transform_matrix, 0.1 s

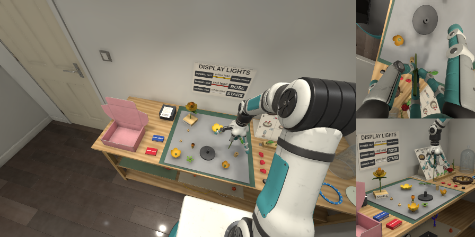R 562 2 214, 0 -1 -100, 89 -46 1, 10, tips 0 -12 147, 98 -32 141, 8 11 146, -8 11 146, -101 -33 139. Base. Camera 19 206 937, 64 16 -75, 24 -97 0
matrix: 0.460 0.888 0.002 0.562 0.888 -0.460 -0.009 0.002 -0.007 0.006 -1.000 0.214; gripper: 0.010; thumb: 0.000 -0.012 0.147; index: 0.098 -0.032 0.141; middle: 0.008 0.011 0.146; ring: -0.008 0.011 0.146; little: -0.101 -0.033 0.139
base: 0.000 0.000 0.000

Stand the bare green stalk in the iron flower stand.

matrix: 0.585 0.811 -0.002 0.557 0.811 -0.585 -0.001 0.032 -0.002 -0.001 -1.000 0.216; gripper: 0.000; thumb: 0.000 -0.007 0.143; middle: 0.005 0.007 0.144; ring: -0.005 0.007 0.144; little: -0.102 -0.033 0.139
